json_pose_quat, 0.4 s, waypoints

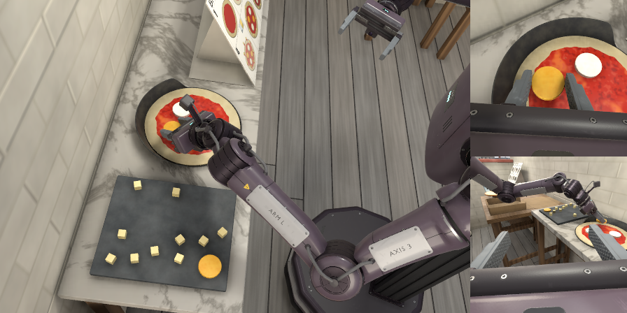R 340 -196 213, 24 97 -7, 97 -23 10, 110. L 698 141 58, 71 -31 -63, -40 -92 -1, 46. Base. Camera 410 675 905, 12 -52 -85, -93 -37 9
{"right": {"position": [0.340, -0.196, 0.213], "rotation": [0.394, -0.552, -0.479, -0.557], "gripper": 0.110}, "left": {"position": [0.698, 0.141, 0.058], "rotation": [0.085, 0.885, -0.186, 0.419], "gripper": 0.046}, "base": [0.000, 0.000, 0.000]}

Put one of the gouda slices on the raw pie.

{"right": {"position": [0.340, -0.196, 0.214], "rotation": [0.394, -0.552, -0.480, -0.557]}, "left": {"position": [0.697, 0.127, 0.026], "rotation": [0.092, 0.883, -0.195, 0.417], "gripper": 0.060}}
